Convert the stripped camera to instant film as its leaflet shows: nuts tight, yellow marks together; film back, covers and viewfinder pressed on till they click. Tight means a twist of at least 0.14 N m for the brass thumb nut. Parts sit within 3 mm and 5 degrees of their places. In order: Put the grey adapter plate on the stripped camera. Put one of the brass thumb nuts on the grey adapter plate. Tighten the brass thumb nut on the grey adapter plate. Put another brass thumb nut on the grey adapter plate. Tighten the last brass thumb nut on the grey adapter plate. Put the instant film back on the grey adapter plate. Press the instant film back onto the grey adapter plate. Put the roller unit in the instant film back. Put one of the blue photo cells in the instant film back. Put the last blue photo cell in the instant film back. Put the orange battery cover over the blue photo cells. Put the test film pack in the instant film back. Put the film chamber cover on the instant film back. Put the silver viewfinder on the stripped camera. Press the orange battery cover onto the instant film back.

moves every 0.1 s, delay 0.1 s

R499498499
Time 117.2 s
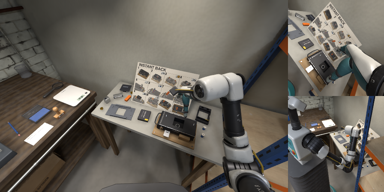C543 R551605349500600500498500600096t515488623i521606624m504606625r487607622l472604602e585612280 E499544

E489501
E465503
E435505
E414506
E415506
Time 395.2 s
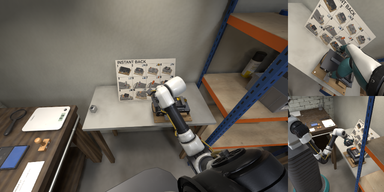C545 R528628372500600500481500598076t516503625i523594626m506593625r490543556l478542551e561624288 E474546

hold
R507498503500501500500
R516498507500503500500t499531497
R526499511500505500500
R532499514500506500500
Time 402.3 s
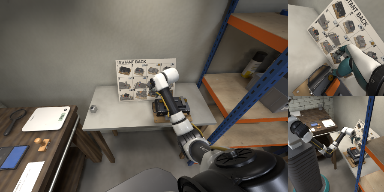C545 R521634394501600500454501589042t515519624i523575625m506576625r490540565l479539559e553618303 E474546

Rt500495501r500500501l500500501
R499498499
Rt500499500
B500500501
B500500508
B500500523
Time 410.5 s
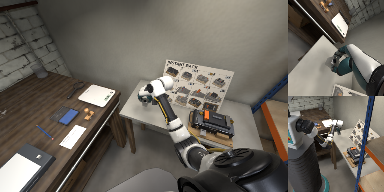C545 R510641381507598520406500533027t515527624i523569625m506569625r490542556l478542551e553622296 E474546

R536479464499488500500
R531481468499489500500
R526484473499490500500
R520487478498492500500
R515489483499494501500
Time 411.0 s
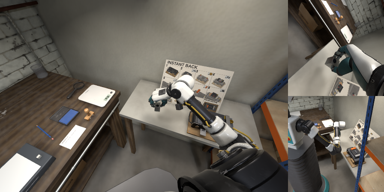C545 R526631365503598521401500513027t515527624i523569625m506569625r490542556l478542551e593605292 E474546

R508492490499497501500
hold
hold
R499499500
R499499500
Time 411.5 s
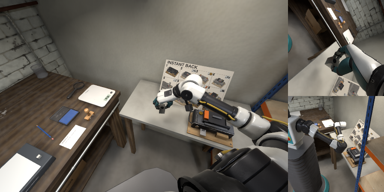C545 R531629360501598520400500508027t515527624i523569625m506569625r490542556l478542551e607587292 E474546

B499499499
B496495492
B491489480
B485483468
B480478460
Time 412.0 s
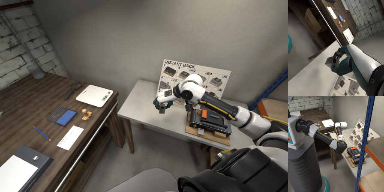C545 R532629360502598520400500508027t515527624i523569625m506569625r490542556l478542551e610586291 E474546

B477474454
B475472449
Rt501519495i499489497r500501499 B476473451
B478476455
B482480463
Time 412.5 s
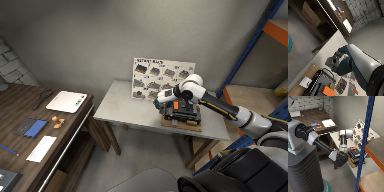C545 R531629360501598520400500508027t515527624i523569625m506568625r490542556l478542551e607586292 E474546

B487485473
B492491484
Rt501521494i499490497
hold
hold
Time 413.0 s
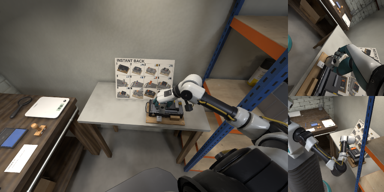C545 R530628360501598520400499508027t515526624i524568625m506568625r490543556l478542551e606587292 E474546

hold
hold
hold
hold
hold
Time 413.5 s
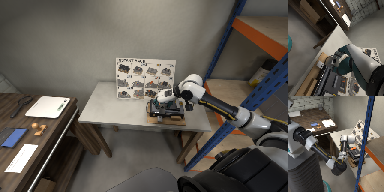C545 R531629360501598520400500508027t515526624i524568625m506568625r490543556l478542551e608586292 E474546

hold
R497499501
R497501501500500501500
R498508501
R498516500
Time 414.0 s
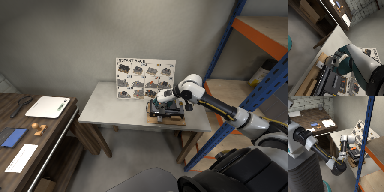C545 R531629360501598520400499508027t515526624i524568625m506568625r490543556l478542551e607588292 E474546

R498525499
R498530500500500500500
R498529500
R499523500
R499515499
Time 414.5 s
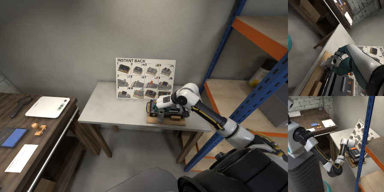C545 R530642360500598519400498508027t515526624i524568625m506568625r490543556l478542551e599602287 E474546

R499509499
R499505499t503521494
R499502500
hold
hold
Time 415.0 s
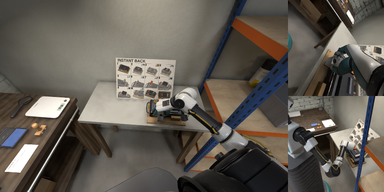C545 R531648360500598520400499508027t516526624i524568625m506568625r490543556l478542551e596606284 E474546

hold
hold
hold
R498499500
hold
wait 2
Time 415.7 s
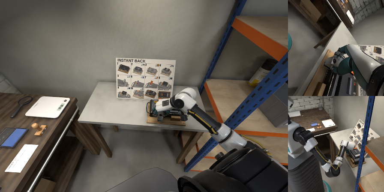C545 R530648360500598520400499508027t516526624i524568625m506568625r490543556l478542551e596607284 E474546

R500499501
R500500502500499499500
R500500502
R499501501
R499501500
R499501499
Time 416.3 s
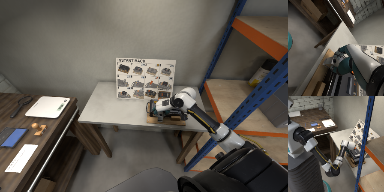C545 R531649361501598520400499507027t516526624i524568625m506568625r490543556l478542551e594607285 E474546

R499501499
R499501500
hold
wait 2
R499500499
R499502499
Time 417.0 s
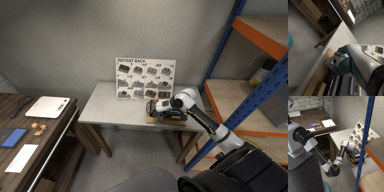C545 R531650361501598520400499507027t516526624i524568625m506568625r490543556l478542551e594608285 E474546

R499503499t501521494
R499502500
R499502500
hold
R499502500
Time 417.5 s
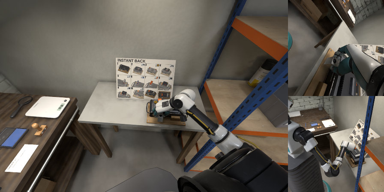C545 R531651361501598520400499507027t515526624i524568625m506568625r490543556l478542551e593609284 E474546

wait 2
R499500500t501511497i499495499m500495498
Rt500499500i500499500m500499500
R499500500t500498500i500502500m500502500
R499498500t500496500i500504500m500504500
R500492500t500493500i500508500m500507500r500499502l500499501
R499485499r500498506l501498505
R499479499t500496500i500503500r500499504l500499504
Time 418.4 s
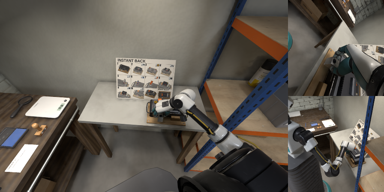C545 R531650361501598520400499507036t515521624i524572625m506572625r490542556l478542551e594608284 E474546

R499476499t500499500r500499503l501498504
R499479500t500501500r500499505l500499504
R498484499l501499504
R498489499r500500504
R499492500l501500502
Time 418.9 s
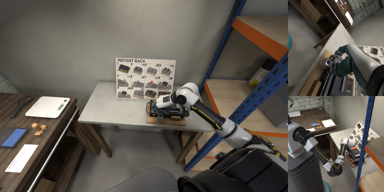C545 R531640361501598520400499507042t515518624i524575625m506575625r490540564l478539558e599601288 E474546

Rr500500501l500500501
hold
hold
R499493499t500488500i500512500m500512500
R499487499500502500500t500481500i500519500m500519500
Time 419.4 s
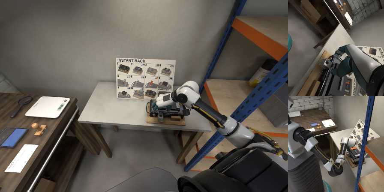C545 R531639361501598520400499507043t515518625i524576625m506576625r490540566l478539559e600600289 E474546

R498482500501505500500
R498478500500508500500
R499469500500513499500
R499463500500516499500
R498464499500515500500
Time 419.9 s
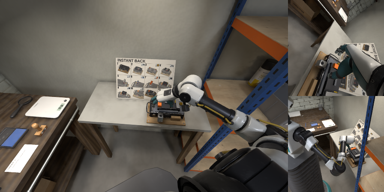C545 R531627361504598520402500522080t515500624i524594625m506594625r490540566l478539559e606590291 E474546

R498470500500512500500
R497474500500511500500e515437511
R496481500500508500500e510441511
R495490499e504465506
Re500490501
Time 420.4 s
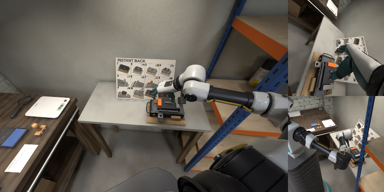C545 R531613361508598519408500540080t515499624i524594625m506594625r490540566l478539559e614562297 E474546

hold
hold
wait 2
R498499501
R499499502500501500500
R500499505501503500500
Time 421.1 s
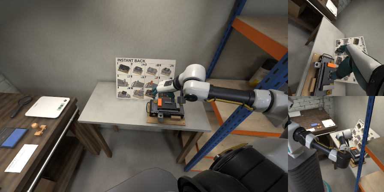C545 R530613361508598519408500540080t515499624i524594625m506594625r490540566l478539559e614559297 E474546

R501498508502504501500e499516496
R503497511503506501500e498523496
R505497514503508501500e497527495
R506498517504510501500e496527494
R507498519504511502500e493531495
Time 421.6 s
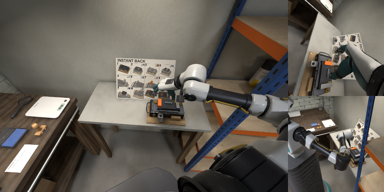C545 R533613366508597521412497548080t515499624i524594625m506594625r490540566l478539559e613567296 E474546

R508498520504513502500e490534495
R510499521504515502500
R510501520503517503500
R510502519503519503500
R509503517502520503500
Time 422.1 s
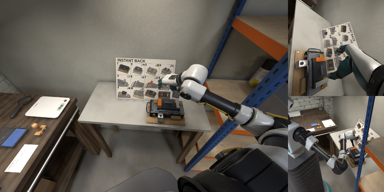C545 R538613376509596525427490568080t515499624i524594625m506594625r490540566l478539559e607585294 E474546

R507505515501520504500
R505507513500520504500
R502509510499520505500
R499509506497520505500
R496510504496519505500
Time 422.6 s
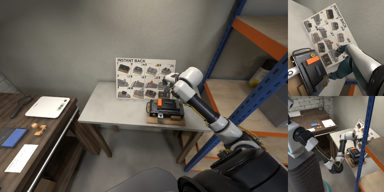C545 R542616384510597522457485589080t515499624i524594625m506594625r490540566l478539559e591606293 E474546

R492510501496518505500
R489510499495518505500
R487508497495516504500
R486507496495514504500
R485505494495512504500
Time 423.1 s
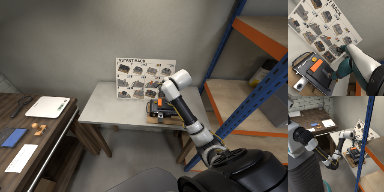C545 R539622384506599510489490599080t515499624i524594625m506594625r490540566l478539559e568619294 E474546

R486504494495511503500
R487502494496509502500
R488502494496507502500
R490501495497505502500
R494500497498503501500
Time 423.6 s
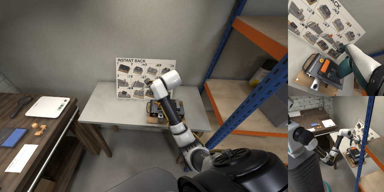C545 R532625381501600502508498600080t515499624i524594625m506594625r490540566l478539559e552623295 E474546

R497499498
hold
hold
R499498499
hold
R499503499t500505500i500493500m500495500
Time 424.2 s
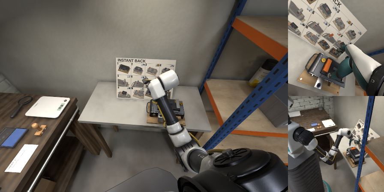C545 R530625380500600500511500599080t515499624i524594625m506594625r490540566l478539559e549623295 E474546

R499512499
R499520498m500495500
R499524498t500501500m500499500
R500523499t500506500i500496500m500497500
R500520499t500503500i500499500m500498500
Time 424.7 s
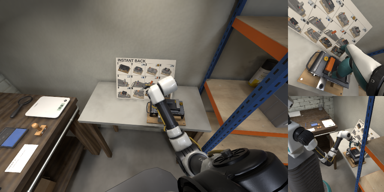C545 R530634380500600500511500599070t515504624i524587625m506589625r490540566l478539559e550625291 E474546

R499514499t500508500i500496500m500496500r500500499l500500499
R499509499t500499500i500501500m500499500r500500501l501500500
R499504499t500499500
Rm500501500r500500501
hold
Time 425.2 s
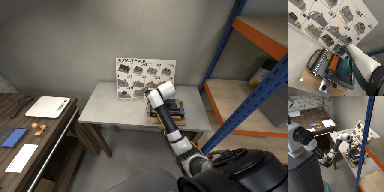C545 R530641380500600500510500599064t515508625i524586625m506586625r490540566l479539559e551626287 E474546

hold
Rt500505500i500494500m500495500
R499499499
Ri500494500m500495500
Rt500504500i500500501m500495500
Rt500502500i500499500m500499500r500500499
Rr500500498l500500499
Rt500501500i500498500l500501498
Rr500501498
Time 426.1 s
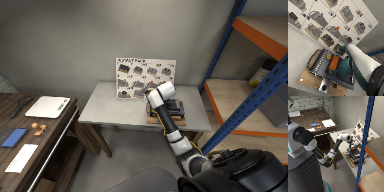C545 R530641380500600500511500599057t515511625i524583625m506583625r490540565l479539558e550626287 E474546

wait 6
R499498499
R499497499
hold
hold
hold
hold
hold
R500497498
hold
hold
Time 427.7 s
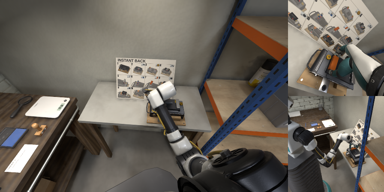C545 R530640380500600500510500599057t515511625i524583626m506583625r490541564l479540558e550626287 E474546

hold
hold
R499497499
R499496499
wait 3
Ri500499500m500499500
Rt500501500i500501500m500501500
Rt500498500i500502500m500502500
Rt500495500i500504500m500505500
Rt500489500i500510500m500510500r500500501l500500501
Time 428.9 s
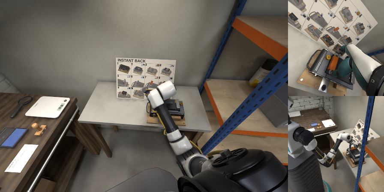C545 R530640380500600500511500599058t515511625i524584626m506584625r490541564l479540558e550626287 E474546

Rt500488500i500512500m500512500
Rr500500502
Rl500499501
Rr500499501
hold
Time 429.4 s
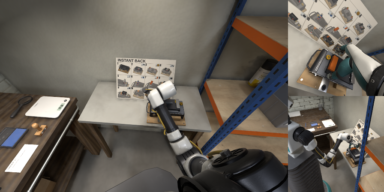C545 R530640380500600500511500599085t515497625i524596626m506597625r490541566l479539559e551626288 E474546

R500494499
R500486499
R499475497
R498467493
R498464488
R498463485
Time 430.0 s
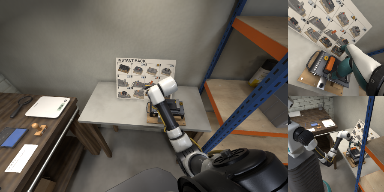C545 R530631379500600500511500599085t515497625i524596626m506597625r490540566l479539559e550625290 E474546

R498468486
R498475489
R499483492
R499488494
hold
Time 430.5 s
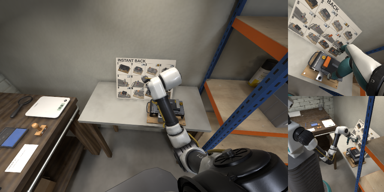C545 R530617373500600500511500599085t515497625i524597626m506597625r490540566l479539559e548623295 E474546

R499497498
R499498499
hold
hold
hold
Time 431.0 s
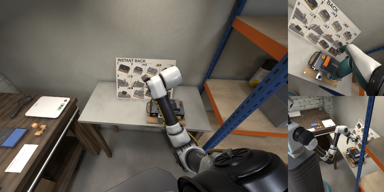C545 R530616373500600500510500599085t515497625i524597626m506597625r490540566l479539559e547623295 E474546

hold
hold
hold
hold
hold
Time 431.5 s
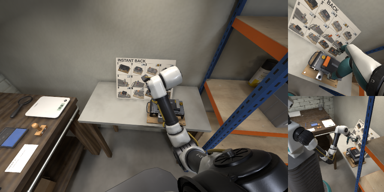C545 R530616373500600500511500599085t515497625i524597626m506597625r490540566l479539559e547623295 E474546

done
